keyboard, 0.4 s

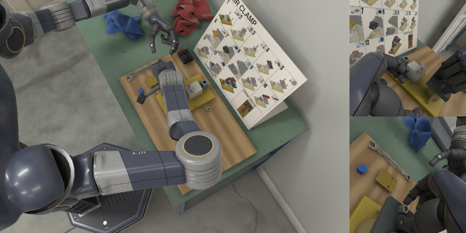R -50 930 503, 19 98 10, -47 0 88, 8, tips 15 30 124, 15 64 125, 6 42 69, -10 40 65, -22 40 57. L -63 910 633, -8 46 -88, -100 0 9, 51, tips 15 -14 124, 23 -79 125, 7 -80 126, -10 -40 65, -21 -39 59. Base. Camera 1049, -2 93 37, 100 2 0

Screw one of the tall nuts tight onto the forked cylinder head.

R> r1 s1 q15 x1 middle 0 0 2 little 0 0 2 L> s1 x1
